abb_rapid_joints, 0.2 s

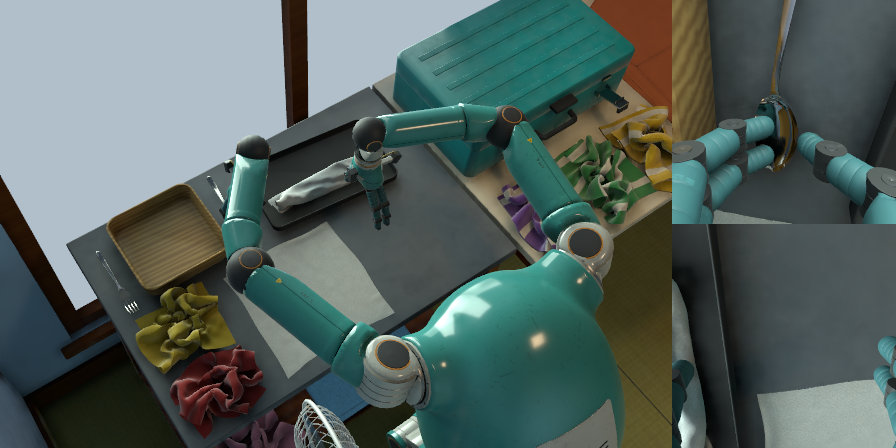R joints 117 40 -69 87 94 -96 -106, 523 -10 865, -3 1 -100, -100 2 3, 126, tips 0 -74 146, 12 74 146, -12 73 147. L joints 112 50 -78 61 -96 93 -52, 658 245 805, 0 21 -98, 5 -98 -21, 16, tips 0 18 146, 12 -15 147, -12 -15 147. Torso joints 350. Base. Camera -315 635 2466, 43 -29 -85, -53 -85 2
T_ROB_R: MoveAbsJ [116.8,40.0,-69.0,87.2,93.6,-96.0,-105.6], vmax, fine, tool0;
T_ROB_R: g_MoveTo 126.1;
T_ROB_R: Set_thumb [0.0,-74.1,145.7];
T_ROB_R: Set_index [11.5,73.5,146.3];
T_ROB_R: Set_middle [-11.5,73.4,146.6];
T_ROB_L: MoveAbsJ [112.1,49.9,-78.2,60.7,-96.3,93.2,-51.6], vmax, fine, tool0;
T_ROB_L: g_MoveTo 15.7;
T_ROB_L: Set_thumb [0.0,17.9,145.6];
T_ROB_L: Set_index [11.5,-15.2,146.9];
T_ROB_L: Set_middle [-11.5,-14.5,147.0];
Set_torso [350.4];
Set_base [0.0,0.0,0.0];

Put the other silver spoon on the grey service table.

T_ROB_R: MoveAbsJ [116.8,36.3,-69.4,91.4,93.5,-95.1,-97.9], vmax, fine, tool0;
T_ROB_R: Set_thumb [0.0,-74.3,145.6];
T_ROB_R: Set_index [11.5,73.2,146.3];
T_ROB_R: Set_middle [-11.5,73.2,146.4];
T_ROB_L: MoveAbsJ [111.9,49.7,-78.3,60.5,-96.3,93.0,-51.7], vmax, fine, tool0;
T_ROB_L: g_MoveTo 6.3;
T_ROB_L: Set_thumb [0.0,12.9,145.6];
T_ROB_L: Set_index [11.5,-9.3,146.9];
T_ROB_L: Set_middle [-11.5,-8.5,147.0];
Set_torso [352.6];
Set_base [0.1,0.1,0.0];
